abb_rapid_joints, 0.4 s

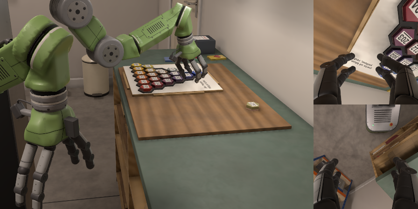R joints 7 -39 76 79 109 160 12, 392 -237 147, 0 0 -100, 0 100 0, 126, tips 18 -74 147, 18 74 147, -18 74 147, -18 -74 147. L joints 60 4 21 88 140 113 60, 317 633 74, 12 32 -94, -93 37 1, 52, tips 18 34 147, 18 -34 146, -18 -33 146, -18 34 147. Torso joints 788. Base. Camera 810 -674 554, -41 82 -40, 89 45 2
T_ROB_R: MoveAbsJ [7.4,-38.8,76.5,79.4,109.2,160.3,11.8], vmax, fine, tool0;
T_ROB_R: g_MoveTo 126.1;
T_ROB_R: Set_thumb [18.4,-73.8,146.7];
T_ROB_R: Set_index [18.4,73.6,146.7];
T_ROB_R: Set_middle [-18.4,73.6,146.7];
T_ROB_R: Set_ring [-18.4,-73.6,146.7];
T_ROB_L: MoveAbsJ [60.0,3.9,20.8,87.6,139.7,113.3,60.2], vmax, fine, tool0;
T_ROB_L: g_MoveTo 52.2;
T_ROB_L: Set_thumb [18.5,34.2,146.6];
T_ROB_L: Set_index [18.4,-34.0,146.5];
T_ROB_L: Set_middle [-18.4,-33.3,146.3];
T_ROB_L: Set_ring [-18.4,34.1,146.8];
Set_torso [788.2];
Set_base [0.0,0.0,0.0];

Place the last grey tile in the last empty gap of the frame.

T_ROB_R: MoveAbsJ [7.4,-38.8,76.5,79.4,109.2,160.3,11.7], vmax, fine, tool0;
T_ROB_L: MoveAbsJ [45.4,15.5,16.6,76.5,137.1,109.4,76.5], vmax, fine, tool0;
T_ROB_L: Set_thumb [18.5,34.0,146.6];
T_ROB_L: Set_index [18.4,-34.7,146.7];
T_ROB_L: Set_middle [-18.4,-32.9,146.3];
T_ROB_L: Set_ring [-18.4,34.0,146.8];
